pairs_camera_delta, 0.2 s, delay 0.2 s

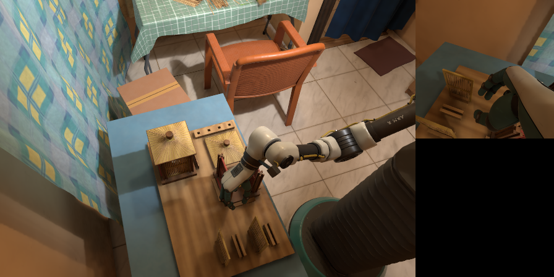R 96 204 885, 15 82 55, -95 26 -13, 26, tips 15 26 124, 24 67 126, 6 67 126, -10 40 66, -22 39 60. Base. Camera 1100, 1 -53 -85

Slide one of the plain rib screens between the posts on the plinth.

position x=-40 y=+89 z=-33 rotation rx=-0.3 ry=-1.5 rz=+0.2 grip=-1 thumb thumb_x=+0 thumb_y=+0 thumb_z=+0 index index_x=+0 index_y=+1 index_z=-1 middle middle_x=+0 middle_y=+0 middle_z=+0 ring ring_x=+0 ring_y=+0 ring_z=+0 little little_x=+0 little_y=+0 little_z=+0 | base forward=+0 left=+0 turn_left=+0.0
